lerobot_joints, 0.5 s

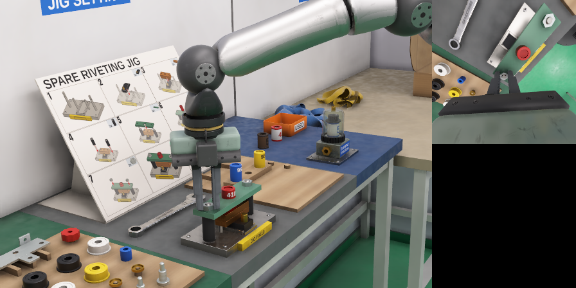R joints -60 58 -17 51 15 72 97, 457 555 84, 0 0 -100, -77 -64 0, 16. Torso joints 515. Camera -113 1349 495, 54 -78 -30, -83 -56 -4
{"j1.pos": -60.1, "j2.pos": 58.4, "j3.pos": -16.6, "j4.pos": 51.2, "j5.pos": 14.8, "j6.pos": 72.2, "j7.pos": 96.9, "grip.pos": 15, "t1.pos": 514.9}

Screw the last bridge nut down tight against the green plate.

{"j1.pos": -64.4, "j2.pos": 59.7, "j3.pos": -27.3, "j4.pos": 51.6, "j5.pos": 24.5, "j6.pos": 73.4, "j7.pos": 155.2, "grip.pos": 0, "t1.pos": 514.9}
